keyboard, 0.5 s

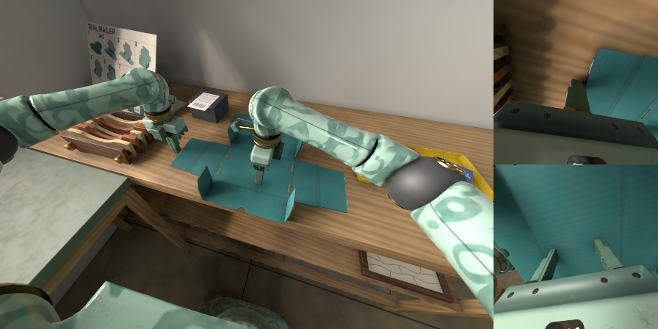R 47 393 304, 0 100 0, 30 0 96, 70. L -239 396 400, 0 100 0, 96 0 -29, 0. Base. Head 14 50. Camera 408, 0 77 64, 100 0 0

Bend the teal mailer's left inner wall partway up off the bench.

R> x1 L> d6 r5 s2
